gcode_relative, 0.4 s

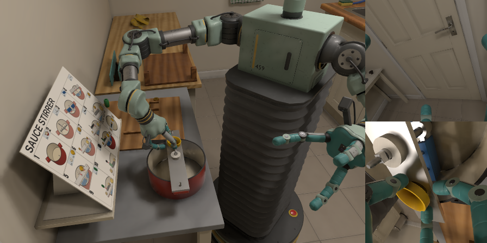R 446 -194 119, -37 19 -91, 0 -98 -21, 41, tips 0 -34 146, 16 9 142, -28 18 146. L 518 287 394, 94 -34 -7, -33 -94 7, 142, tips 0 82 147, 71 -41 147, -71 -41 147. Base. Camera 926 350 788, -57 -54 -62, -67 74 -3

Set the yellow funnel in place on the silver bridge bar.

T1 G91 G1 X0.0 Y0.0 Z0.0 A0.0 B0.0 C0.0 S51.7
T1 M100 (thumb) 0.0 -10.5 1.6
T1 M100 (index) 5.1 3.2 1.0
T1 M100 (middle) -9.8 8.8 2.1
